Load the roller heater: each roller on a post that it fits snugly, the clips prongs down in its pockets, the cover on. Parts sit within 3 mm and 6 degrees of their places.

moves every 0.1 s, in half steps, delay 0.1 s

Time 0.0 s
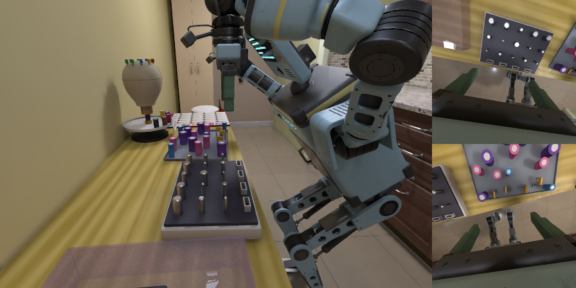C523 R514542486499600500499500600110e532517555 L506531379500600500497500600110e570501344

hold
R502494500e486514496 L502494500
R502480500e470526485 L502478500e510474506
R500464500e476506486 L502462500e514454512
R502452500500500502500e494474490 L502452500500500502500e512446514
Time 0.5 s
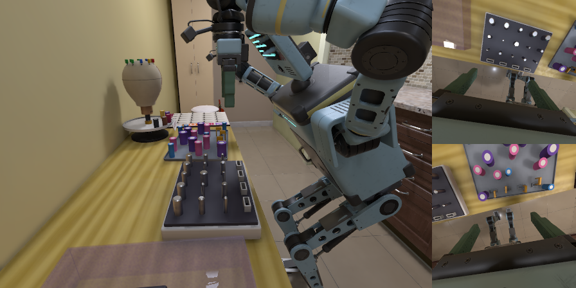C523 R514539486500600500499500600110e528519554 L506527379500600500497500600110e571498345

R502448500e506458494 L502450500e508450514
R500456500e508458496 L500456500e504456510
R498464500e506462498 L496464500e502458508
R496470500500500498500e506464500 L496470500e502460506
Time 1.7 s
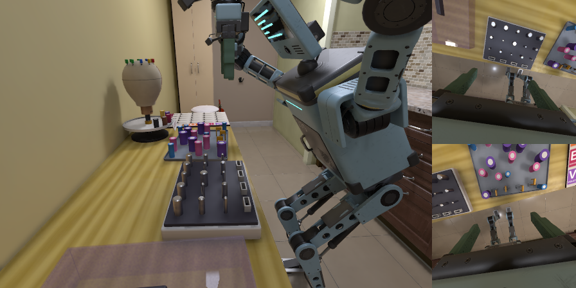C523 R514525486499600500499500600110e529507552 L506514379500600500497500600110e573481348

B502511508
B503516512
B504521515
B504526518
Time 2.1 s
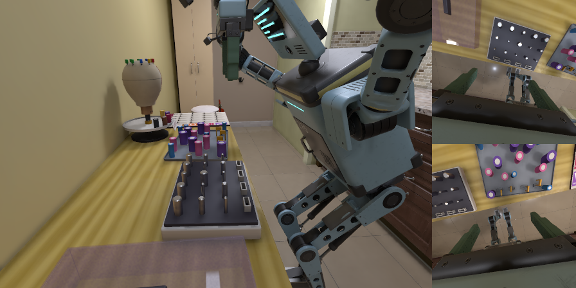C523 R512525478499600500496500600110e527507546 L507514370500600500494500600110e575481343

B504530520
B505532522
B506534524
B505535525
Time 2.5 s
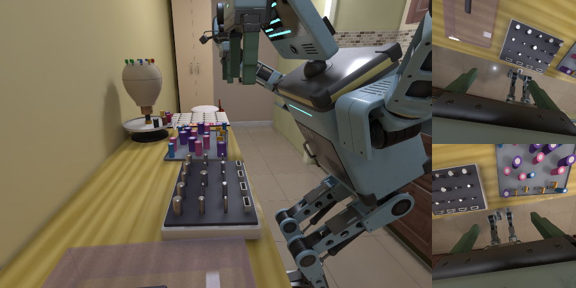C523 R510525457499600500489500599110e520507527 L512514349500600500488500599110e580481328

B505536524
B505535524
B505533523
B505531522
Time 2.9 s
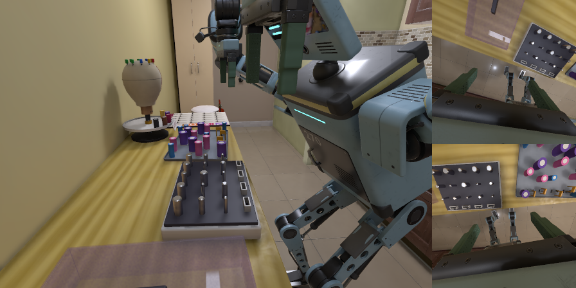C523 R508525433499600500482500598110e513507504 L519514326500600500481500598110e589481309

B505527519
B504523516
B503519513
B502514510
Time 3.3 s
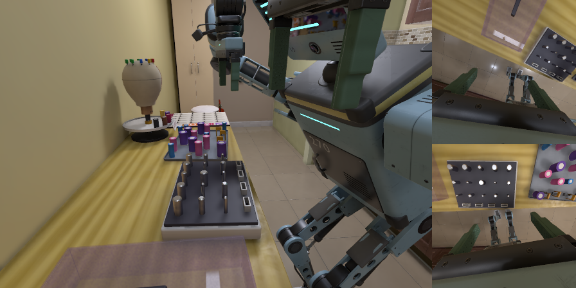C523 R508525415500600500476500597110e509507485 L525514309500600500475500597110e596481295

B501509506
hold
hold
hold
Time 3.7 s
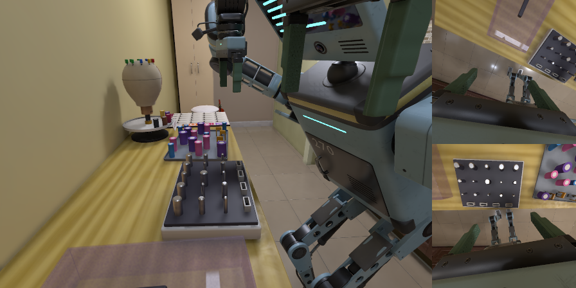C523 R509525410499600500475500597110e508507478 L527514304500600500474500596110e599481290

E491501
E468503
E436507
E408509
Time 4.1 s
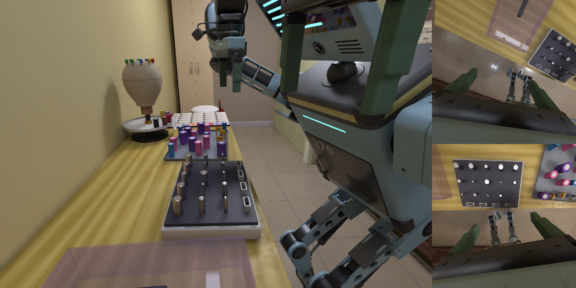C523 R509525410499600500475500597110e508507478 L527514304500600500474500596110e599481291

E397511
E406509
E435507
hold
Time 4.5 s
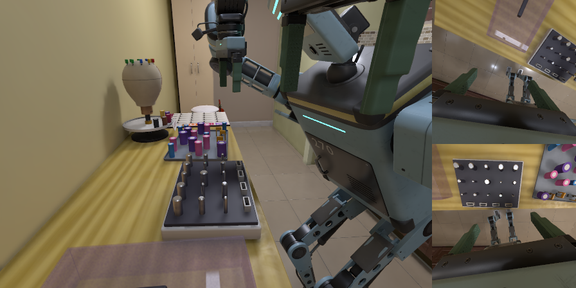C523 R509525410500600500475500597110e508507478 L527514304500600500474500596110e599481291

hold
hold
hold
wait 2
R498514520500500500460e506500525 L508522499500494500500e507514481
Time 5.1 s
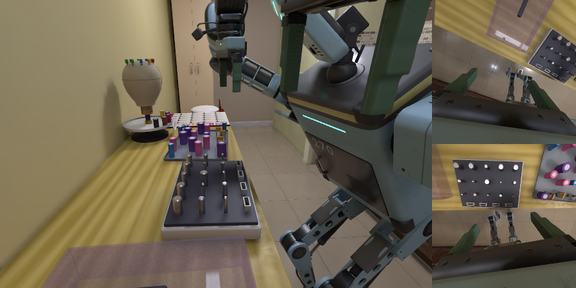C523 R509525410500600500475500597110e508507478 L527514304500600500474500596110e599481291

R496532539500502500460e511504553 L516548499500488500500e516528464
R494546559500506500460e510522570 L524568497500478500500e526530462
R494558573500508500460e509540581 L530580497500470500500e533528466
R493564582500508500470e513548586 L533586498500466500500
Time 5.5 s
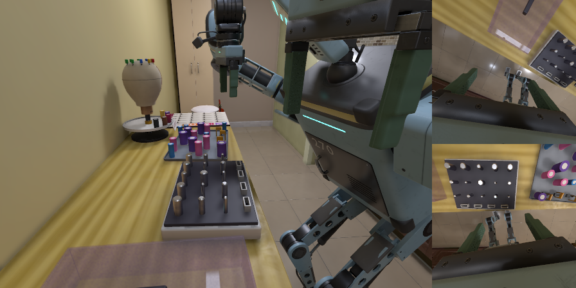C523 R508531418499600500477500597080e510509488 L530523304500600500464500593110e602486285

R493564582500508500500e521546586 L531588498500464500500
R493564582501508497500 L530588497500464500500
R493564582502508499500 L530584497500466500500
R492562580500508500500 L524568497500476500500
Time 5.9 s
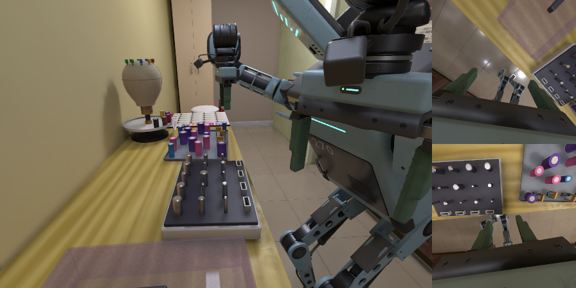C523 R506546436500600500483500599050e514519507 L537543303500600500441500581110e609492278

R492562580500508500500 L518548498500488500500
R493568576500510500500 L510526499
R493574569502510499500 L504508499500498500500
R493582557502508499500
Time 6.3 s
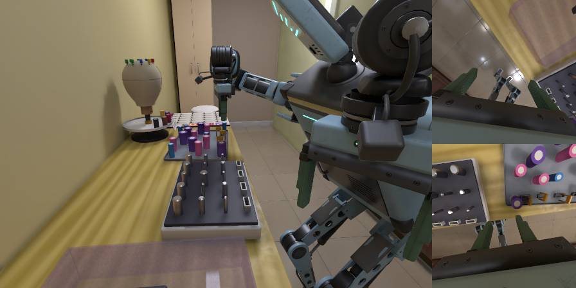C523 R505561454500600500490500599050e524531524 L541554303500600500431500573110e613496275

R497588543500506500500e546532540
R499572523
R499552509
R501530502
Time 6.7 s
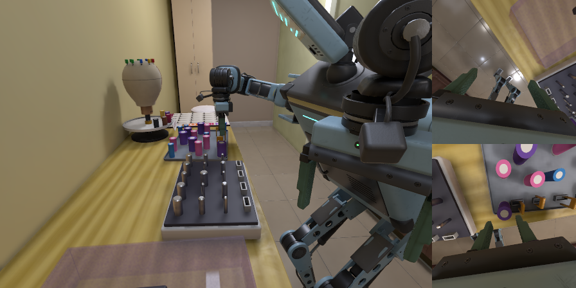C523 R504578464500600500494500600050e534539533 L541554303500600500431500572110e613496275

R500512500
hold
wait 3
R499500498
L499500498
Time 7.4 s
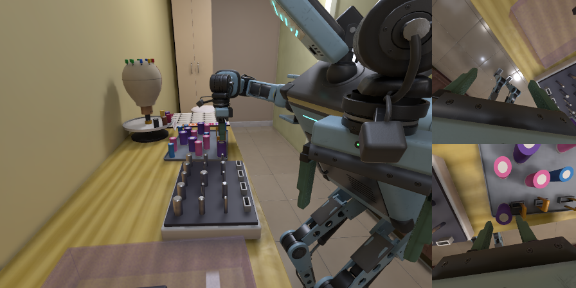C523 R504583464500600500494500600050e534540533 L541554303500600500431500572110e613496275

hold
hold
hold
R500516500
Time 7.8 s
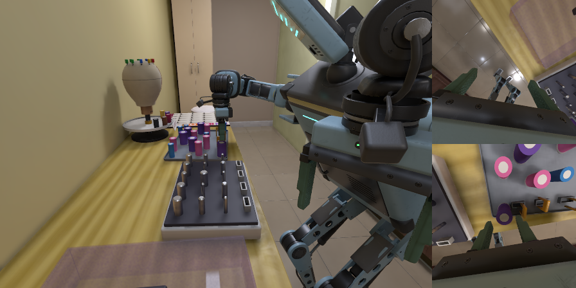C523 R504583464500600500494500600050e534540533 L541554303500600500431500572110e613496275

R500534500500502500500
R500544500
R501542502
R501532502
